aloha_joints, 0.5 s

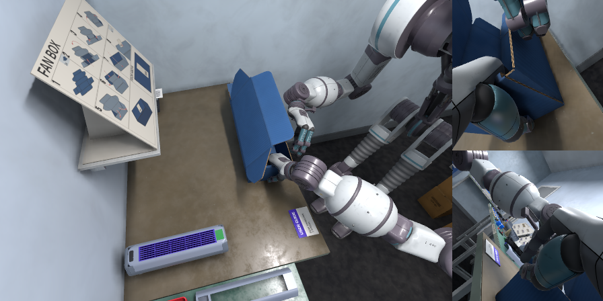R joints -3 15 14 135 85 -58 -79, 456 -159 105, 60 41 -69, 23 73 64, 0, tips 23 55 151, 30 76 154, 6 61 153. L joints 62 23 -60 106 61 -63 -44, 577 -146 23, 23 -12 -96, 19 98 -8, 4, tips 18 -50 152, 30 -72 151, 6 -77 152. Torso joints 474. Base. Camera 967 203 846, -29 -54 -79, -86 51 -3
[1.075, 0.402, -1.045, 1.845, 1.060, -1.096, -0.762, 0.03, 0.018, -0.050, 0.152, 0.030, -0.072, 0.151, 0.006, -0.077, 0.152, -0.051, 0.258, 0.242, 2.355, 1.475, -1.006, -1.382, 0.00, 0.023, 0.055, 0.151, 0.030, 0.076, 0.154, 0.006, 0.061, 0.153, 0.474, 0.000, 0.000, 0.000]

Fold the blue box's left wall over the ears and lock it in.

[1.068, 0.403, -1.046, 1.833, 1.076, -1.084, -0.784, 0.00, 0.026, -0.082, 0.137, 0.030, -0.061, 0.147, 0.006, -0.072, 0.150, -0.003, 0.265, 0.227, 2.304, 1.467, -1.024, -1.361, 0.00, 0.021, 0.049, 0.153, 0.030, 0.068, 0.154, 0.006, 0.064, 0.154, 0.474, 0.000, 0.000, 0.000]
